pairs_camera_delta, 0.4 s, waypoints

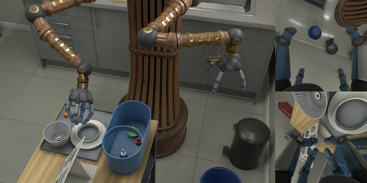R -321 159 1869, -13 98 11, 98 14 -11, 36, tips 0 -28 179, 27 0 179, 0 28 179, -27 0 179. L 469 -61 1849, 2 71 70, -77 -44 47, 195, tips 0 110 179, 110 0 179, 0 -110 179, -110 0 179. Base. Camera 1638, -3 -70 -71

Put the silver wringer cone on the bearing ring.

R: position x=-76 y=+10 z=+28 rotation rx=+21.3 ry=+16.1 rz=+2.1 thumb thumb_x=+0 thumb_y=+0 thumb_z=+0 index index_x=+0 index_y=+0 index_z=+0 middle middle_x=+0 middle_y=-1 middle_z=+0 ring ring_x=+1 ring_y=+0 ring_z=+0 | L: position x=+0 y=+0 z=+0 | base forward=+0 left=+0 turn_left=+0.0
